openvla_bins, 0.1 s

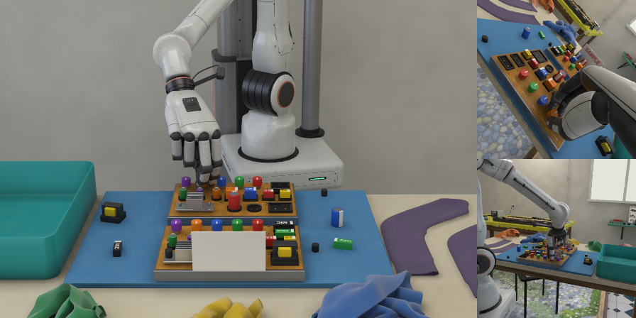R -80 39 1577, 0 94 34, 39 31 -87, 9, tips 22 51 176, 34 82 178, 8 80 177, -14 61 79, -31 59 72. Base. Camera 684, -1 -93 -37

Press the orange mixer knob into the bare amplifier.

128 125 126 128 128 128 0 127 116 131 130 133 130 129 133 130 128 128 128 127 128 129 128 128 128
